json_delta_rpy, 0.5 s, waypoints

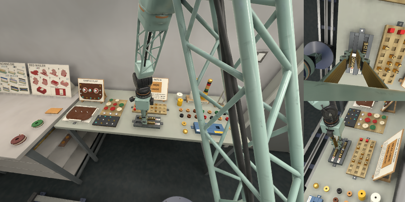R 553 324 51, 0 0 -100, 100 0 0, 16. Camera 64 219 660, 76 8 -65, 11 -99 0

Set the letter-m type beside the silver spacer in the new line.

{"arm": {"position": {"x": 0.0, "y": 0.0, "z": 3.0}, "rotation": {"roll": 0.0, "pitch": -0.1, "yaw": 0.0}, "grip": 0.16}}
